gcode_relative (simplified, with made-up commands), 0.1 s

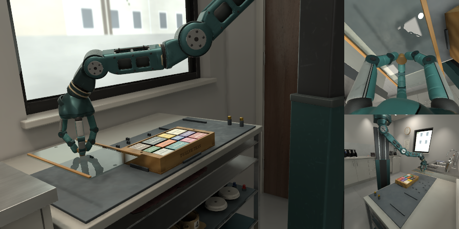R 271 551 114, 0 1 -100, -57 -82 0, 19, tips 0 -17 152, 15 8 152, -16 9 152. Base. Camera -572 655 381, 88 -41 -22, -43 -90 -6

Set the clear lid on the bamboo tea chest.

G91 G1 X2.2 Y-10.7 Z-0.1 A0.0 B0.0 C-3.0 S3.6
